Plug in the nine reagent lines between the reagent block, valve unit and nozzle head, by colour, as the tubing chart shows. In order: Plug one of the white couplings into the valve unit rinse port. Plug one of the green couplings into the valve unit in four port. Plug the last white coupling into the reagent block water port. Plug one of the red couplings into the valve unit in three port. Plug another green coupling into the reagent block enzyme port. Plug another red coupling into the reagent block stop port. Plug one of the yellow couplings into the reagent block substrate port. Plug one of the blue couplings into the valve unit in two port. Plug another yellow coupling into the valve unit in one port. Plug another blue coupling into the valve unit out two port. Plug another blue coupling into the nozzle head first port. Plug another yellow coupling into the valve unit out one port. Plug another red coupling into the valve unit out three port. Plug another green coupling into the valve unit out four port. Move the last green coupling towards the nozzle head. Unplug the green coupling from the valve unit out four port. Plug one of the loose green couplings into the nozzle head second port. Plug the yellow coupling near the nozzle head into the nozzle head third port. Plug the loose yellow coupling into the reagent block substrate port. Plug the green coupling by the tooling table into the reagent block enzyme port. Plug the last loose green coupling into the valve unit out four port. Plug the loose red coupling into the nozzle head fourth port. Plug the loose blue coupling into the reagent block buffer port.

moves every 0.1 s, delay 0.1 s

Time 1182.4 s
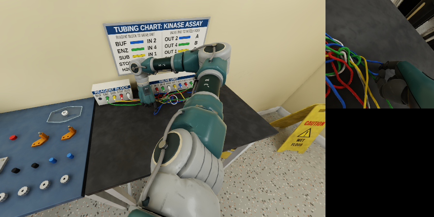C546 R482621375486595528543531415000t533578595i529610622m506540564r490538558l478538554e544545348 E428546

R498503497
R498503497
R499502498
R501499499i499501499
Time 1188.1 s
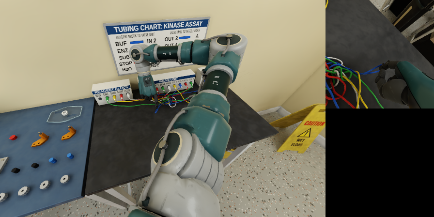C546 R485603372488595529534531411000t533578595i529610621m506540564r490538558l478538554e550538344 E428546

hold
hold
hold
R500500499
hold
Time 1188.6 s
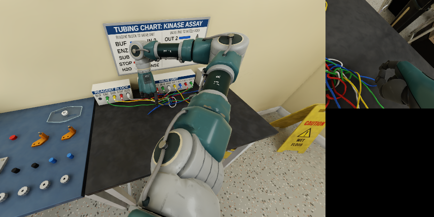C546 R486602372488595529533531411000t533578595i529610621m506540564r490538558l478538554e550538344 E428546

R499500499
hold
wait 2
Rt500498502
Rt498484516i496499501m500500501r500500501
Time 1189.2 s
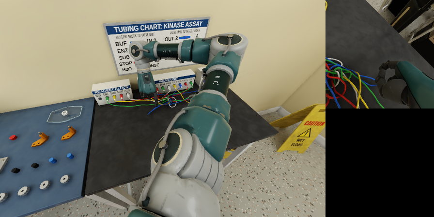C546 R485602372488595529534531411000t533578595i529610621m506540564r490538558l478538554e550538344 E428546

Rt493457529i491498502m500501505r500500502l500500501
Rt489432528i491497503m501501506r500500503l501500502
Rt487433514i492496502m501502507r500502506l501501504
Rt488451500i495497501m500503506
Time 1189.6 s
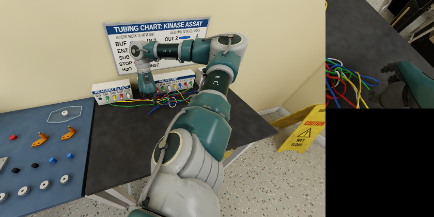C546 R485602372488595529534531411045t523514628i518607623m506541570r490538562l479538557e550538344 E428546

Rt492473495
hold
Rr500500501l500501501
R501499498500500499500t499506501i499492502
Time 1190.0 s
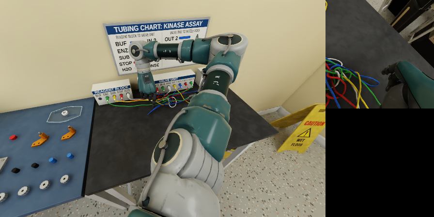C546 R485602372488595529534531411072t515488623i516606624m506544574r490540565l479539559e550538344 E428546

R503500495500497497500t500511501i499486501
R506501492500493496500t500513501i500484501
R507501491500491495500t500512500i500489500e500504501
R508501490500490494500t500512500i500489500e500503501
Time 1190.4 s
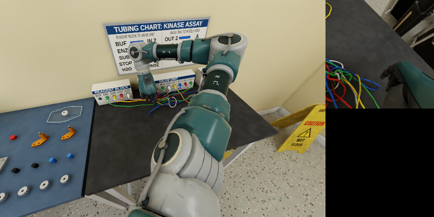C546 R488602370491596528542529414049t515502624i515588625m506544574r490540566l479539559e550538344 E428546

R507501490500490494500t500512500i500488500
R507501490501490494500t500512500i500488500
R507501491501491495500t500511500i500488500
R507501492501493496500t500509500i500488500
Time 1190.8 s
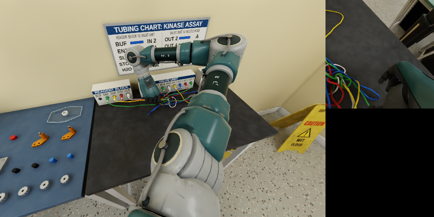C546 R491603366495596528557525422027t515517624i515574625m506544574r490540566l479539559e550538344 E428546

R504500494500495497500t500509500i500495500
Rt500506500i500498500
R500500499500500500500t501508498i501489497m500500499r500501499l500500499
Rt500501500i500497500m501500500r500501500l501500500
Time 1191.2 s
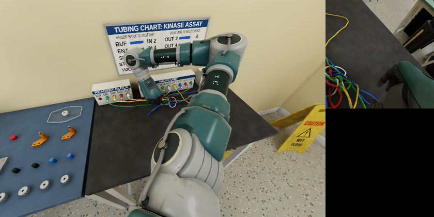C546 R492604365496596527561524424014t515526624i516566625m506544574r490540566l478539559e550538344 E428546

Rt500503500i500498500
Rt501514496i502489496m500500498r500500499l500500499
Rt500501500i500502500m499500500r500500501l500500501
Ri499505501l500500501
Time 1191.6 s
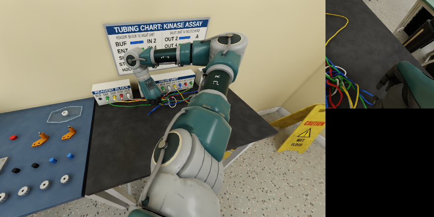C546 R492604365496596528560524424000t516535622i517557623m506544573r490540565l479539559e550537344 E428546

R500503499r500500501
R501507499
R501509499
R501509499
